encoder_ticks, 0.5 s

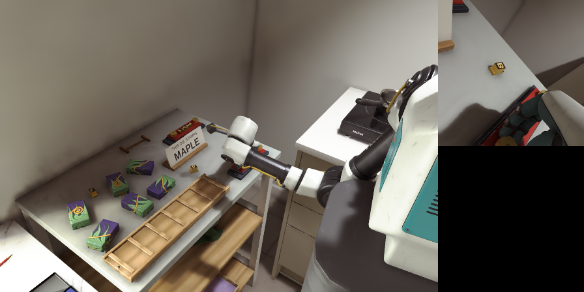R joints 16 3 84 -31 -92 77, 463 -352 904, 2 3 -100, 15 -99 -3, 18, tips 15 31 124, 24 63 125, 6 64 124, -10 42 56, -22 42 51. Torso joints 462. Base. Camera 144 562 1654, 33 -75 -58, -90 -43 4
2231,2087,3003,1690,1002,2930,18,15,31,124,24,63,125,6,64,124,-10,42,56,-22,42,51,462,0,0,2048

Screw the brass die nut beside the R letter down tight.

2394,2081,2762,1715,782,3389,3,17,46,119,23,55,123,6,57,122,-10,43,56,-21,42,51,462,0,0,2048
